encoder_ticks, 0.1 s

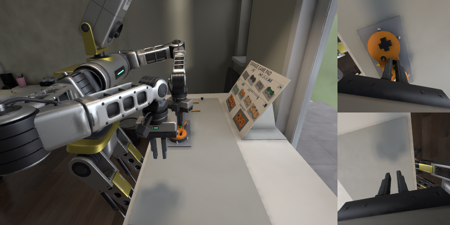R joints 112 79 -110 138 -86 88 -31, 291 -277 122, 0 0 -100, -100 1 0, 17. L joints 99 20 -110 113 -88 72 -29, 346 34 57, 0 0 -100, 86 -51 0, 11. Torso joints 384. Base. Camera 375 -712 470, -10 90 -43, 99 8 -7
3320,2947,798,3615,1068,3050,1690,17,3178,2277,799,3339,1042,2862,1718,11,384,0,0,2048

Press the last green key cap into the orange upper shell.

3321,2946,799,3614,1070,3051,1690,17,3176,2279,797,3339,1040,2860,1716,0,383,0,0,2048
